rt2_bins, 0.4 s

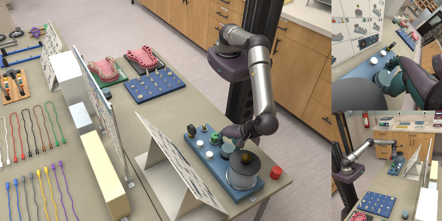R 356 528 91, 0 0 -100, 40 -92 0, 45, tips 7 17 124, 26 76 125, 7 78 125, -10 41 57, -22 41 52. Base. Camera 793 1080 923, -23 -70 -67, -94 35 -5

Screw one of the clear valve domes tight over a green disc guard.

0 128 129 141 128 128 128 65 132 116 128 127 141 128 128 139 128 128 128 129 128 127 132 128 128 128
